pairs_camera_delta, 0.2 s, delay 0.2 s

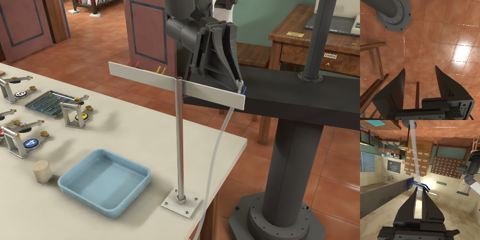R 106 -62 615, 62 55 -56, 77 -30 56, 13. L 635 115 789, 4 81 59, 95 16 -28, 75. Camera 1437, -2 -82 -57

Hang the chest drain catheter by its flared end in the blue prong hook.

R: position x=-1 y=+2 z=+0 rotation rx=-0.8 ry=-0.1 rz=+0.2 grip=-3
